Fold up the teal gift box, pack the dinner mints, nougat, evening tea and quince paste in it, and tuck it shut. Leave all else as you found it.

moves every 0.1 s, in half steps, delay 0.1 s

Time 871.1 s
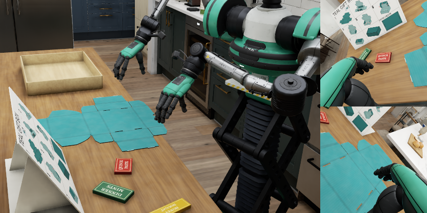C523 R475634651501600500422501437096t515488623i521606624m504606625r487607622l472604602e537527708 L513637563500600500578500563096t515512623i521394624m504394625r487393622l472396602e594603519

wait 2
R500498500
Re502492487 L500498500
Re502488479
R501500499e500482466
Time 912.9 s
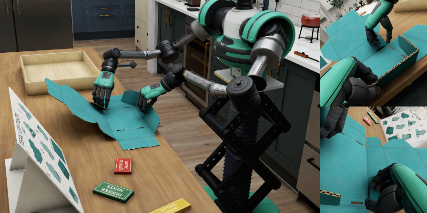C523 R447667651490599487492486401024t515528624i521566625m504567626r487566621l473569609e512632737 L489667639480597513597518515000t516460624i522447626m504448625r488451621l473450609e572621566

R514478520500498500500m500507500r500511501 Lt502467483i497521489m501506497
R524462533501494499500r500510500
R528448540503490497500r500502500
R521440533506482497500m500501500r500498500
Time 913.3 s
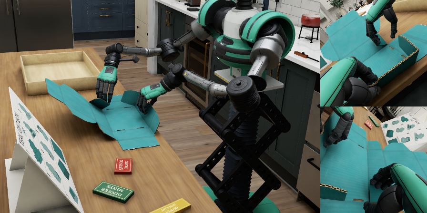C523 R451661656490599487495487401039t515520624i521574625m504574625r487578621l473577609e513631742 L489667639480597513597518515000t516460624i522447625m504448625r488451621l473450609e573621566

R513440519509476497500
R504450507509478497500
R500466503507482499500
R499482501504490499500
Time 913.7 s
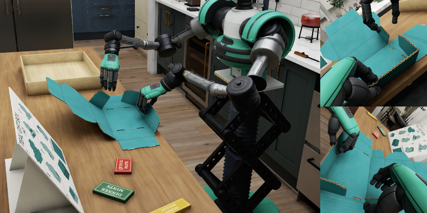C523 R454649660493599492511493401039t515520624i521574625m504575625r487575622l473577609e509625743 L489667639480597513597518515000t516460624i522447625m504448625r488451621l473450609e572621566

hold
hold
hold
R497500500 Lt502469485i497520490m500505498
R490500498500494497500 Lt500484494i498510496m500502499r500503499
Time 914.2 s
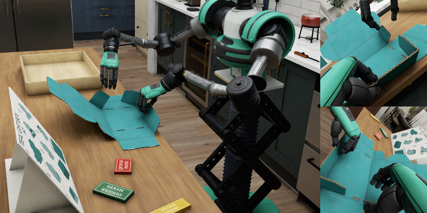C523 R454648661494599492512493401039t515520624i521574625m504575625r487575622l473577609e509624742 L489667639480597513597518515000t516460624i522447625m504448625r488451621l473450609e572621566

R480502497499486493500 Lt500501500i500499500m501500500r500499500
R466502497499478490500 Lm500499500l500499500
R456502495497472489500t500502500i500498500m500497500r500497500l500498500 Lt500501500i501498500m500498500r500498500l500498500
R456506495496470487500t500503500m500499500r500496500l500496500 L500506500500498503500t500501500i500498500m500497500r500497500l500497500
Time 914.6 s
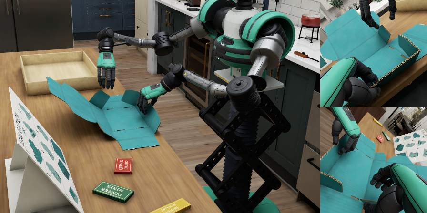C523 R449648660500600491524491403039t515520624i521574625m504575625r487575622l473577609e503619732 L489667639480597513597518515002t516463625i522446626m504447625r488450621l473450609e573621567

R462510495496472490500t500500501i500499500m500499500r500499500l500499500 L500506500499498507500t500502500i500497500m500496500r500496500l500496500
R476522496497480494500t500502500i500499500m500499500r500498500l500498500 L500504500497498514500t499507499i500492499m500492500r500492500l500488500
R490538496499490499500t501514497i500493499m500495499r500495500l500495500 L500504500497498520500t499506500i499494500r500491500
R499552496t500503500i500497500m500497500r500496500l500496500 L500506500496496524500t499503500r500492500
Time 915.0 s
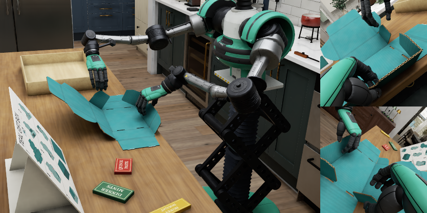C523 R442652659509599488540486410034t515522624i521572625m504572625r487572622l473573609e499609718 L488668639473596511595525517012t515467624i522440625m504441625r488443621l473441609e575623567

R503558494501502504500t499502501i500497501m500496501r500495500l500496500 L500508500496496524500l500497500
R504550496500502506500t499499502i500497501m500496501 L500506500497496520500
R504534499499502504500t500508498i500495499m500498499r500498500 L500504500497498514500
R501518499500502503500t500501500i500498500m500498500 L499502501
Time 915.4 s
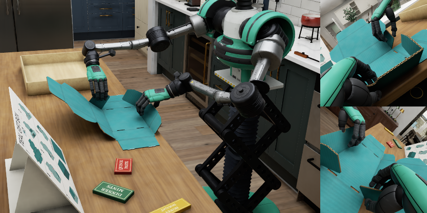C523 R443663657506599488541487410024t515528625i521566626m504567626r487566622l473569609e501613718 L488670639458590507590540518016t515469625i521438626m504438625r488437621l473436609e578627568

Rm500499500 L500502500500500503500
hold
Rt500501500i500498500m500498500r500498500l500498500 Lt500497500i500502500m500501501l500501500
R501500501t500505500i500494500m500495500r500495500l500495500 Lt500494500i500506500m500504501r500504501l500504500
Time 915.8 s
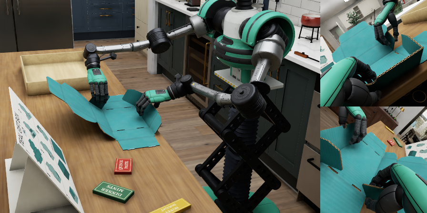C523 R442664657505599488540487409022t515529624i521565626m504566625r487566622l473568609e501614718 L487670639456590507589542518016t515469625i521438626m504438625r488437621l473436609e578628568

Ri500494500m500495500r500495500l500495500 Lt500494500m500505500
Rt500505500i500493500m500495500r500495500l500495500 Lt500494500i500506500m500506500r500505500l500504500
Rt500505500i500493500m500495500r500495500l500495500 Lt500495500i500506500m500506500r500506500l500504500
Rt500504500i500493500m500495500r500495500l500495500 Lt500494500i500506500m500506500r500506500l499504500
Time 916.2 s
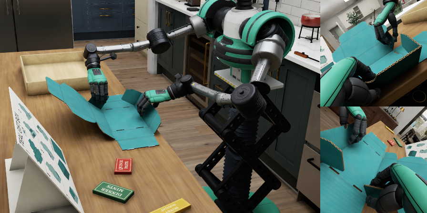C523 R443664657505599488540487409011t515534624i521559626m504560625r487560622l473563609e501614718 L487670639456590507589542518005t515463625i521444626m504443626r488441622l473440609e578628568

Rt500505500i500494499m500494500r500495500l500495500 Lt501495498i500503498m500501499r500507500l500506500
Rt500505500m500494500r500495500l500495500 Lt502482492i499509495m500503497r500506500l500507500
Rt500504499i500496499m500499499r500493500l500493500 Lt504470485i498515492m500506496
Rt502517493i499490496m500497497r501497499l500493500 Lt504467482i498519491m501508495r501506497
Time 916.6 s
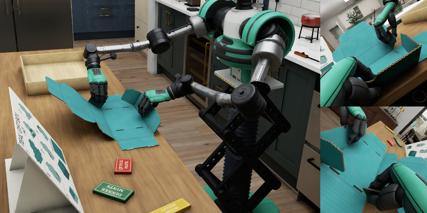C523 R443664657505599488540487409001t515537625i521552626m504554626r487554622l473555609e501614718 L487670639456590507589542518000t515460624i521446625m504447625r487449623l473448609e578628568

Rt504529486i499484493m500494496r501494497 Lt504469483m501508496r501508496
Rt505534481i498482491m501493496r501493497l501497499
Rt504533482r501495498l501497499 Lr501507497
Rt503534482i493482491
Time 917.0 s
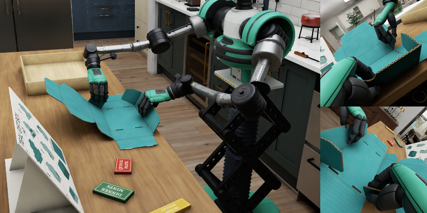C523 R443664657505599488540487409000t517539624i525551625m504552624r487552622l473551610e501614718 L487670639456589507589542518000t516459624i523447625m505447624r487449622l473449609e578627568

Ri495480491r501495498
hold
hold
R504502501500502506500 L501500501503498494500
